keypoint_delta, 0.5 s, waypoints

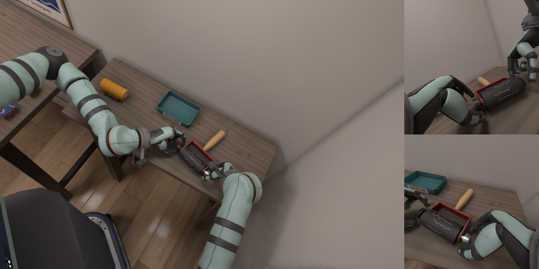R 140 769 253, -58 81 9, 62 36 69, 21, tips 13 16 104, 13 63 105, 5 37 62. L 42 767 336, 57 81 -10, -62 35 -70, 21, tips 12 -16 105, 13 -64 105, 6 -36 62. Base. Camera 1616, 14 89 44, 99 -15 0

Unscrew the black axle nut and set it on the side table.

R514515516480473481461477459t500508500i500493500m500500501 L484518483542477544521474521t501490500i500508500m499500501 B500500500
